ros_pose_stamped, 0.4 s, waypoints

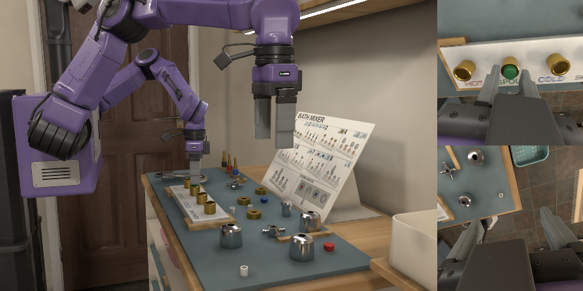R 466 -505 291, 0 0 -100, 0 -100 0, 94. L 410 9 87, 0 1 -100, -19 -98 0, 33. Base. Camera 226 -1140 395, 22 96 -17, 98 -22 -1
right_pose: {position: {x: 0.4665, y: -0.5045, z: 0.2905}, orientation: {x: -1.000, y: 0.000, z: 0.000, w: 0.000}}
right_gripper: {position: 0.0940}
left_pose: {position: {x: 0.4100, y: 0.0093, z: 0.0869}, orientation: {x: -0.995, y: 0.097, z: 0.002, w: 0.003}}
left_gripper: {position: 0.0335}
base: {forward: 0.0000, left: 0.0000, turn_left: 0.000}

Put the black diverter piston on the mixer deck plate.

right_pose: {position: {x: 0.4664, y: -0.5043, z: 0.2906}, orientation: {x: -1.000, y: 0.000, z: 0.000, w: 0.000}}
left_pose: {position: {x: 0.4464, y: 0.0860, z: 0.1386}, orientation: {x: -0.995, y: 0.097, z: 0.003, w: 0.003}}
base: {forward: 0.0001, left: 0.0000, turn_left: 0.000}
